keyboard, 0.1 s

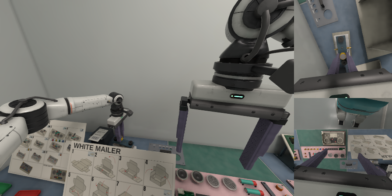R 149 210 172, 0 100 0, -95 0 30, 128. L -162 460 483, 0 100 0, -31 0 -95, 25. Base. Camera 1389, 0 38 93, 100 0 0

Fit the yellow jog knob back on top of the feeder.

L> f2 x25
